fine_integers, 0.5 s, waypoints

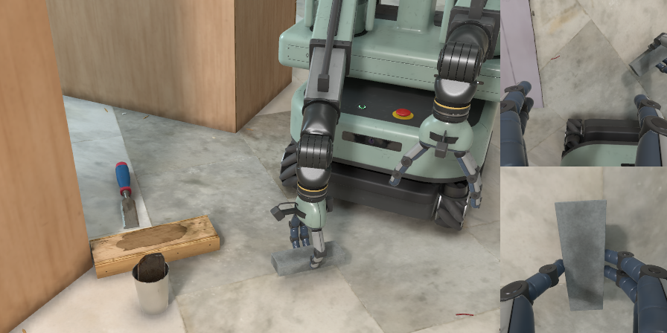R 546 -46 64, 1 0 -100, -71 -71 -1, 44, tips 0 -30 145, 12 31 146, -12 31 146. L 494 175 261, 0 0 -100, 0 -100 0, 126, tips 0 75 145, 12 -74 147, -12 -74 147. Camera 1444 253 830, -78 -38 -51, -44 90 0
54649,-4598,6395,-28980,11988,-65,4400,0,-3028,14511,1151,3083,14642,-1152,3081,14620,49444,17464,26082,-31414,-6,6,12610,0,7515,14544,1151,-7409,14653,-1152,-7408,14653

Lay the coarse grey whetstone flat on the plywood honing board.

58950,-24493,9592,-29111,11691,-5,2947,0,-701,13744,1151,1201,14152,-1152,1202,14132,49437,17460,26092,-31409,-4,4,12610,0,7515,14544,1151,-7409,14653,-1151,-7408,14653
